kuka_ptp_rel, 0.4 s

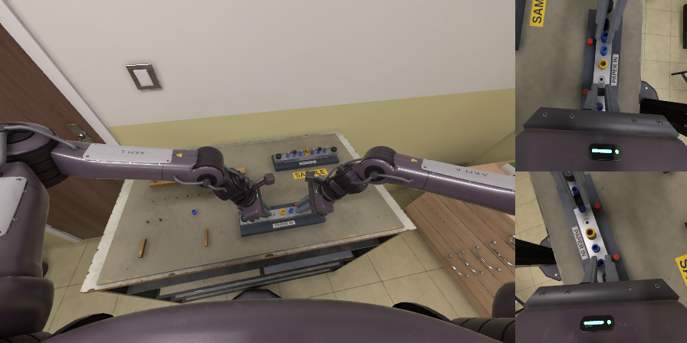R joints 90 67 -109 117 -48 9 -124, 421 -160 77, 6 50 -87, 99 -12 0, 13. L joints 94 32 -110 115 -42 -5 -92, 404 -43 94, 7 -50 -86, -99 -14 0, 13. Torso joints 797. Base. Head -2 50. Camera 133 -4 624, 64 -2 -77, -3 -100 0

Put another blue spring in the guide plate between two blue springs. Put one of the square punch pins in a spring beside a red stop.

R: PTP_REL {A1 -0.01, A2 0.03, A3 0.01, A4 -0.02, A5 0.01, A6 0.08, A7 -0.02}
R: GRIP(24.8)
L: PTP_REL {A1 0.10, A2 -0.14, A3 0.02, A4 -0.05, A5 -0.17, A6 -0.01, A7 0.14}
L: GRIP(25.7)
